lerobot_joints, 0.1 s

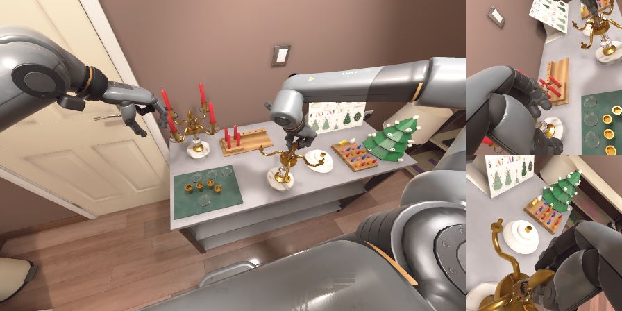R joints 97 90 -105 116 -108 94 -49, 455 -356 260, 1 -1 -100, 6 -100 1, 16, tips 15 30 123, 25 63 124, 6 62 124, -13 40 64. L joints 62 75 -38 125 98 -68 4, 509 103 410, 2 -1 -100, -48 88 -1, 39, tips 17 -19 124, 26 -75 125, 6 -75 125, -13 -40 67. Torso joints 719. Base. Head -16 50. Camera 125 -20 689, 62 -18 -77, -27 -96 0
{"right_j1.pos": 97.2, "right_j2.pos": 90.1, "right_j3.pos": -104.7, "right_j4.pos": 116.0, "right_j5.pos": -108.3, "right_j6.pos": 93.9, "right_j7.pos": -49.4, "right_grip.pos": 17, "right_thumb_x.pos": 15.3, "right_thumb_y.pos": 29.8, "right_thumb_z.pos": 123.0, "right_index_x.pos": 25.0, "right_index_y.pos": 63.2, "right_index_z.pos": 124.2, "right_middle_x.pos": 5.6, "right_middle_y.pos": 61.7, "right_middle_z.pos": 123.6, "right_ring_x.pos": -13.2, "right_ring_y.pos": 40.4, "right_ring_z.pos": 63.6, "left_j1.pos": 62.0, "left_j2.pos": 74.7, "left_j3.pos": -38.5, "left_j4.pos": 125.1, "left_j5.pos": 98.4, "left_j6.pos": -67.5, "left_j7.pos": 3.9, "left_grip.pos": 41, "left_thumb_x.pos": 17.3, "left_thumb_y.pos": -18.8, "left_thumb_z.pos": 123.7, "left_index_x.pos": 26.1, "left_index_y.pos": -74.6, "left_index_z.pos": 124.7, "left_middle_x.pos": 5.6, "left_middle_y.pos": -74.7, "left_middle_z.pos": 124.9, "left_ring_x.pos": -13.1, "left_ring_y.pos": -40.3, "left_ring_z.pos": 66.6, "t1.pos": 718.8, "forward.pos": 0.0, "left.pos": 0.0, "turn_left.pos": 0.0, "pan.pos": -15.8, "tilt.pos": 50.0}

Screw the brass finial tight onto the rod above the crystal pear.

{"right_j1.pos": 95.5, "right_j2.pos": 84.2, "right_j3.pos": -103.9, "right_j4.pos": 106.7, "right_j5.pos": -98.5, "right_j6.pos": 101.0, "right_j7.pos": -34.3, "right_grip.pos": 1, "right_thumb_x.pos": 20.3, "right_thumb_y.pos": 57.8, "right_thumb_z.pos": 112.0, "right_index_x.pos": 24.0, "right_index_y.pos": 49.2, "right_index_z.pos": 119.2, "right_middle_x.pos": 5.6, "right_middle_y.pos": 48.5, "right_middle_z.pos": 118.5, "right_ring_x.pos": -13.2, "right_ring_y.pos": 40.4, "right_ring_z.pos": 61.2, "left_j1.pos": 62.0, "left_j2.pos": 74.7, "left_j3.pos": -38.4, "left_j4.pos": 125.2, "left_j5.pos": 98.5, "left_j6.pos": -67.5, "left_j7.pos": 4.0, "left_grip.pos": 41, "left_thumb_x.pos": 17.3, "left_thumb_y.pos": -18.9, "left_thumb_z.pos": 123.7, "left_index_x.pos": 26.2, "left_index_y.pos": -74.7, "left_index_z.pos": 124.7, "left_middle_x.pos": 5.6, "left_middle_y.pos": -74.8, "left_middle_z.pos": 124.9, "left_ring_x.pos": -13.2, "left_ring_y.pos": -40.5, "left_ring_z.pos": 66.6, "t1.pos": 718.9, "forward.pos": 0.1, "left.pos": 0.0, "turn_left.pos": 0.0, "pan.pos": -15.9, "tilt.pos": 50.0}
